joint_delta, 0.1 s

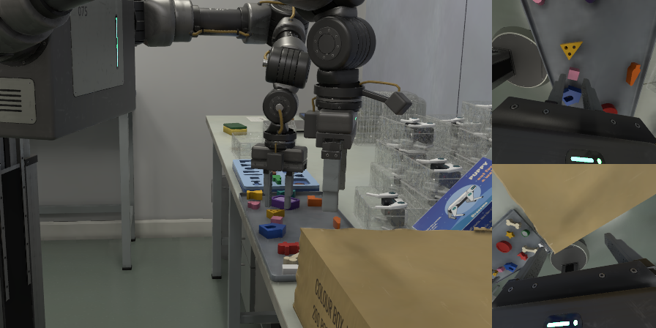R joints 109 22 -114 87 -75 19 154, 582 -207 204, 0 0 -100, 0 -100 0, 110. L joints 91 33 -112 119 -70 -9 80, 429 225 57, 0 -1 -100, 100 -7 0, 31. Torso joints 693. Camera 656 -1138 452, -21 95 -22, 98 22 2

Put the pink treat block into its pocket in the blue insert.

R500500500500500500500500 L485497496488507488485500
